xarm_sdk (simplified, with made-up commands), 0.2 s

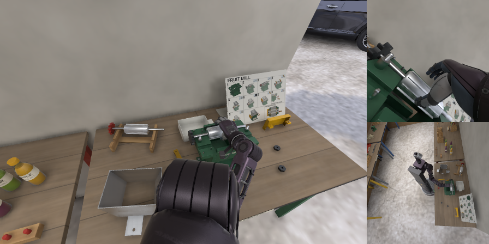R 28 -576 184, 23 -55 -80, 44 -67 59, 60, tips 13 3 104, 18 75 105, 4 76 106, -10 76 102, -23 77 91. Base. Head -76 44. Camera 68 -82 685, 18 -70 -69, -97 -25 0
arm.set_servo_cartesian([27.7, -576.4, 184.3, 143.6, 5.1, 29.6])
arm.set_gripper_position(635)
arm.move_thumb(12.7, 2.7, 104.3)
arm.move_index(18.0, 75.5, 105.0)
arm.move_middle(3.6, 75.5, 105.6)
arm.move_ring(-10.3, 75.9, 102.0)
arm.move_little(-23.2, 77.4, 90.9)
base.move(0.0, 0.0, 0.0)
head.move(-75.7, 43.7)

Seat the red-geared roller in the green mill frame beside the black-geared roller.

arm.set_servo_cartesian([24.6, -568.7, 195.8, 143.7, 4.9, 29.7])
arm.set_gripper_position(630)
arm.move_thumb(12.3, 2.2, 104.4)
arm.move_index(18.0, 75.3, 105.0)
arm.move_middle(3.6, 76.3, 105.5)
arm.move_little(-24.0, 77.9, 90.6)
base.move(-0.1, 0.0, 0.0)
